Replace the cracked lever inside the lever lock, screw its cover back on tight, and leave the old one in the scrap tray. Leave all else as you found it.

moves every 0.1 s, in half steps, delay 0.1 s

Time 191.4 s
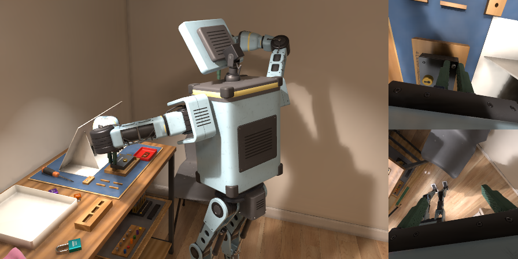C523 R555619725500600500578500562110e620565684 L403706603500600500403500525015e418635530

L500500500500386500500
L500500500503384499500
L500500500503384499500e501498498
L500500500501384498500
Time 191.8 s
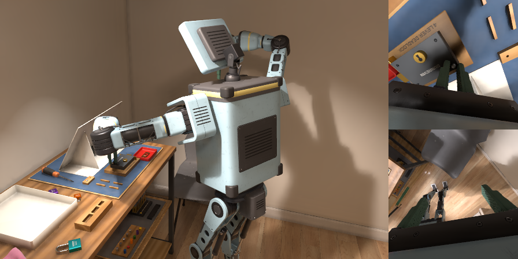C523 R555619725500600500578500562110e620565684 L403706603500600500419500441015e419637530

L499500502501384498500
L500502500501386498500
L500500500502386501500
L500500500502384501500
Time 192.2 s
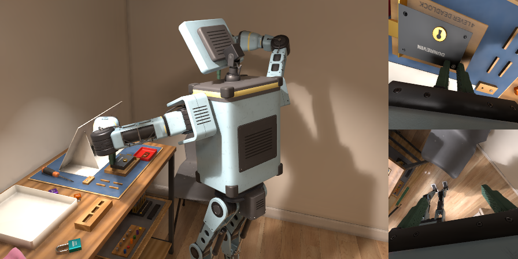C523 R555619725500600500578500562110e620565684 L403706603500600500494500400015e419637530

L500500500501384498500
L500500500501384498500e500498500
L500500500501388498500
L500498500503400499500
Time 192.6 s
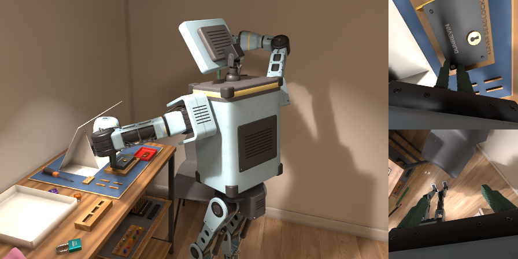C523 R555619725500600501578500562110e620564684 L403706603500600500574500432015e419638530

L503502499501416498500
L500502500500452500500
L500504500500484500500
L500504500
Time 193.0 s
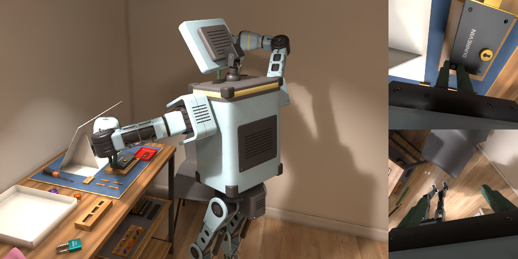C523 R555619725500600501578500562110e620564684 L403706603500600500597500476015e419639530

hold
hold
L500500500500502500485
L500498500
hold
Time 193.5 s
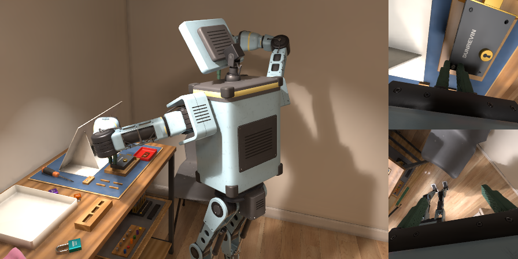C523 R555619725500600500578500562110e620564684 L403706603500600500597500476009e419639530

L500498500500508500500
L500498500500548500500
L500498500499592502500
L500498500499612502500
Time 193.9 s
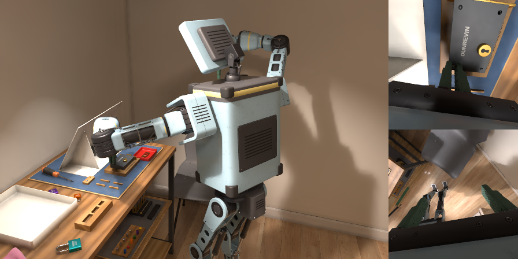C523 R555619725500600501578500562110e620564684 L403706603500600500588500452008e419639530

L500498500499616502500
L500498500499616502500
L500498500499614502500e496488503
L499498502499614502500
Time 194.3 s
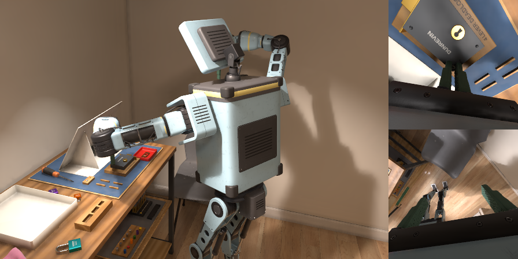C523 R555619725500600501578500562110e620564684 L403706603500600500519500402008e419638530

L499498502499616502500
L499498502499616502500
L500498500499616502500
L500498500499616502500
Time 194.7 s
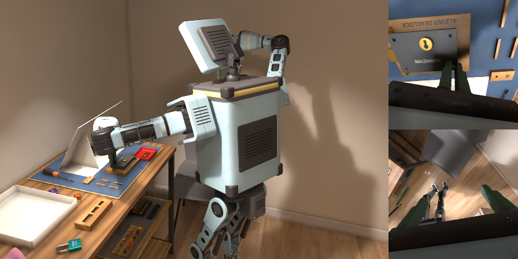C523 R555619725500600501578500562110e620564684 L403706603500600500436500423008e419637530

L500498500499616502500
L500498500499616502500
L500498500499614502500
L500498500499614502500e496490503
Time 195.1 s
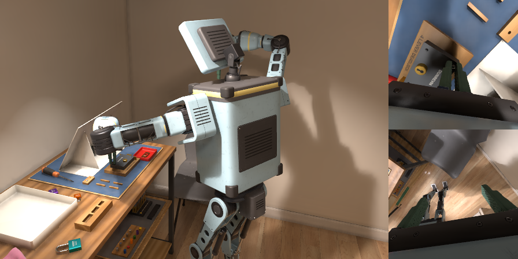C523 R555619725500600501578500562110e620564684 L403706603500600501400500501008e419636530

L502500501497616501500
L500500500497616501500
L500500500497616501500
L500500500499616502500
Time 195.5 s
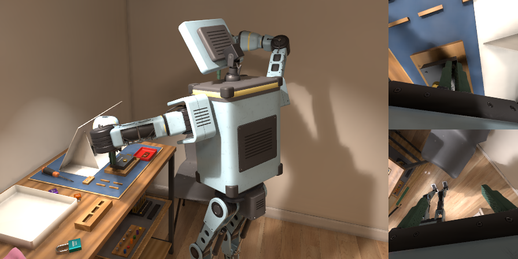C523 R555619725500600501578500562110e620565684 L403706603500600500437500578008e418635530

L500500500499616502500
L500500500497616501500
L500500500497616501500
L500500500497616501500e499490502
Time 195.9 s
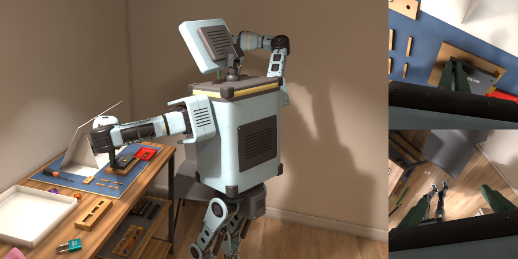C523 R555619725500600500578500562110e620565684 L403706603500600500520500598008e418635530

L500500500499614502500
L500500500500602500500
L501502498498584499500
L500500500497548501500
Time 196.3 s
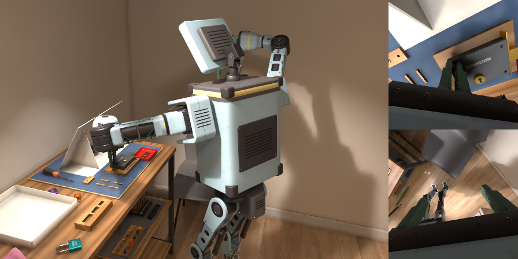C523 R555619725500600500578500562110e620564684 L403706603500600501585499553007e418633530

L500500500499516502500
hold
hold
L500500500500500500510
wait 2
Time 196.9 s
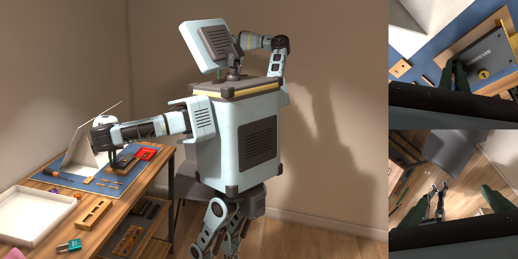C523 R555619725500600501578500562110e620564684 L403706603500600500591500541007e418633531

hold
hold
hold
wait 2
L500494500500498500500
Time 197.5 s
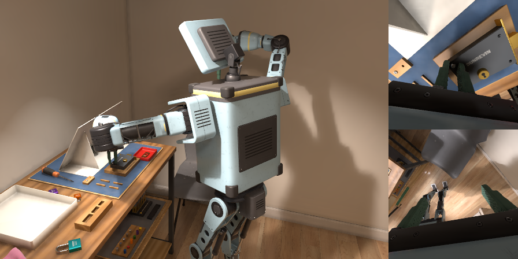C523 R555619725500600501578500562110e620564684 L403706603500600500591500541017e418633531

L501484498500496500500
L501480494501478498500
L502486487501452498500
L501492480500430500500
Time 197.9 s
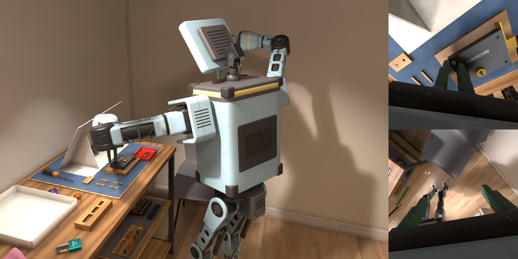C523 R555619725500600501578500562110e620564684 L403702603500600500585500552017e418632530

L502494479500412500500
L503494477501404498500
L501492476501402498500
L501494476501402498500
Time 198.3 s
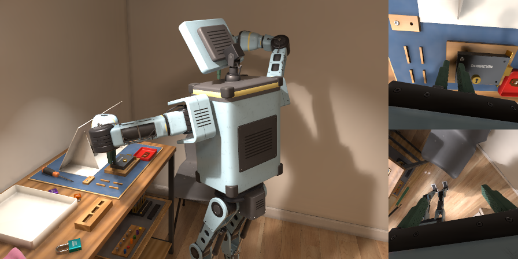C523 R555619725500600500578500562110e620564684 L404701598500600500534500594017e419631525

L498494477501402498500e505486478
L495496479501402498500
L489496481502402501500
L488500480500402500500
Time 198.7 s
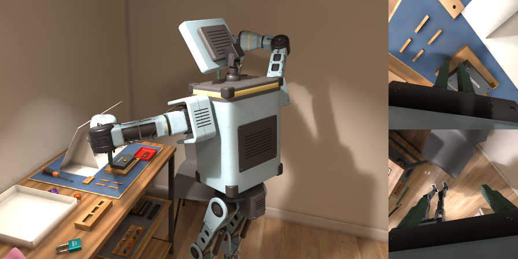C523 R555619725500600501578500562110e620564684 L403700593500600500460500592017e420629520

L484500478501402498500
L483500480501402498500
L485502481500402500500
L485502481500402500500
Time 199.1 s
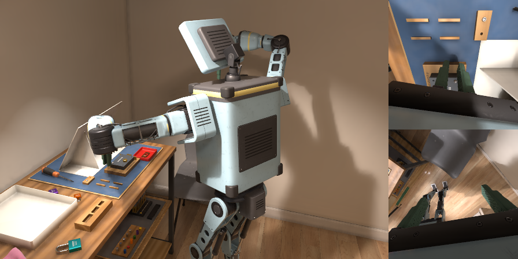C523 R555619725500600501578500562110e620564684 L400700588500600500408500540017e421629517

L482500482502402501500
L484500483501402498500
L485500481501402498500
L485500481500402500500
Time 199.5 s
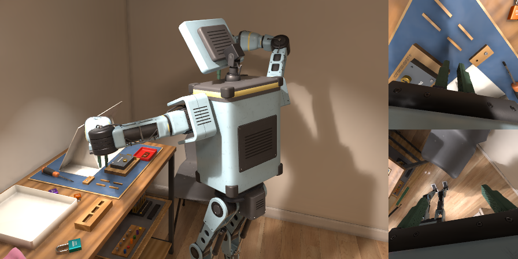C523 R555619725500600501578500562110e620564684 L396700584500600500406500466017e422628515

L485500481500402500500e503490490
L485500481500402500500e502488492
L482500482500402500500
L480504481500404500500
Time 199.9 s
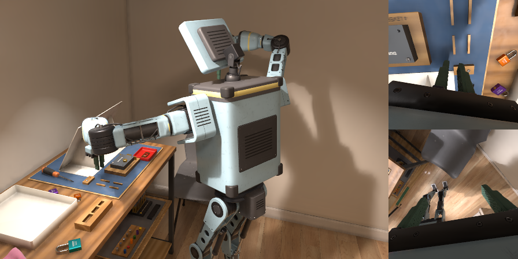C523 R555619725500600501578500562110e620565684 L393700580500600500454500411017e423627512

L479508485501406498500
L475514487503408499500
L472518488500412500500
L468520488500410500500
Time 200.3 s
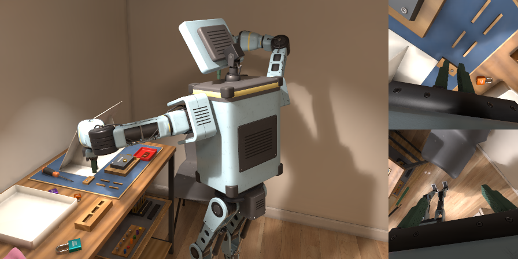C523 R555619725500600501578500562110e620564684 L388702576500600500524500403017e423627512

L463524488500406500500
L465524489500412500500
L471520492500426500500
L480514494500448500500
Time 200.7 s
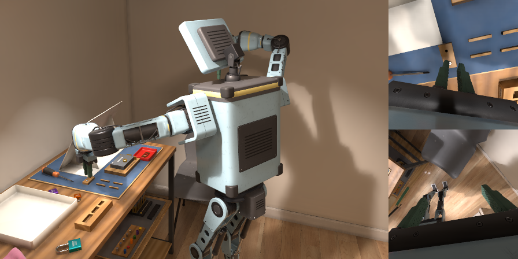C523 R555619725500600501578500562110e620564684 L380707574500600500580500440017e423629514

L492506498
L498500499500496500500
hold
hold
L499514502
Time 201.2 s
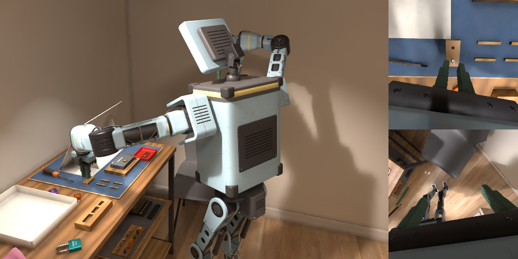C523 R555619725500600501578500562110e620564684 L379708573501600500589499454017e422630515

L500526504501500503500
L500526504
L500518500
L501510498
